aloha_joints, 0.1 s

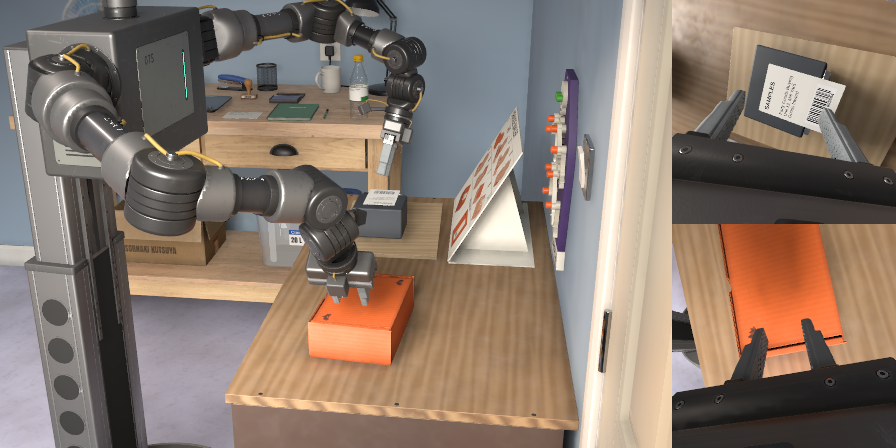R joints 76 41 -92 92 -52 11 49, 541 -168 120, 1 57 -82, 100 2 2, 40. L joints 97 61 -116 85 -72 28 -62, 456 460 153, -18 -35 -92, -12 93 -34, 85. Torso joints 821. Base. Camera 902 -1486 785, -26 90 -36, 96 27 -2
[1.688, 1.069, -2.026, 1.476, -1.251, 0.495, -1.084, 0.77, 1.318, 0.715, -1.609, 1.611, -0.901, 0.194, 0.852, 0.36, 0.821, 0.000, 0.000, 0.000]

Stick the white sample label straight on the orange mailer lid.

[1.692, 1.057, -2.070, 1.375, -1.274, 0.520, -1.228, 0.77, 1.319, 0.715, -1.609, 1.610, -0.902, 0.196, 0.852, 0.36, 0.821, 0.000, 0.000, 0.000]
